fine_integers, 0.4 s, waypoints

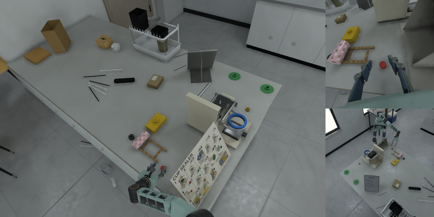R 663 417 93, 73 -22 -65, -28 -96 1, 60. Base. Camera 226 208 1243, 60 16 -78, 12 -99 -11
66320,41739,9349,27163,-3886,12520,6045,0,0,0

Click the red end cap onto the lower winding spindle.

68196,40807,2832,27220,-3988,12486,6045,20,-19,3
